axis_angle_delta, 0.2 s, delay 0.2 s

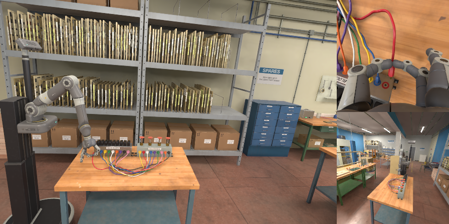R 514 -61 77, 21 4 -98, -97 -10 -22, 0, tips 0 -13 159, 30 95 177, 0 9 161, -30 95 176. Base. Camera 862 -1673 925, 18 95 -24, 98 -17 8

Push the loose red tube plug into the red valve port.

position: 1.0 5.6 -1.9; rotation: -0.11 -0.20 -0.97 7.3; thumb: 0.0 1.5 -1.1; index: 0.0 0.0 0.0; middle: 0.0 -2.5 -1.8; ring: 0.0 0.1 0.0
base: 0.0 0.0 0.0
